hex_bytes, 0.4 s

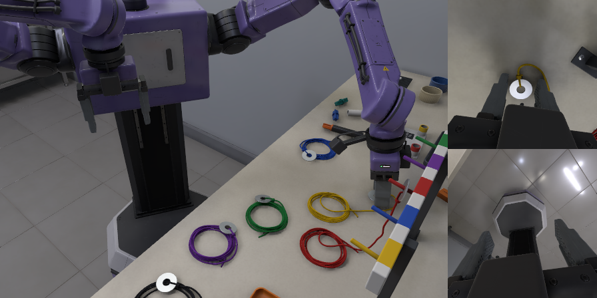R -210 365 582, 0 100 0, -96 0 -29, 94. L 332 510 522, 20 98 -6, -31 0 -95, 42. Camera 525, 0 60 80, 100 0 0

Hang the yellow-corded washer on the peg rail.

800801800800800800000800801800800800800A6E
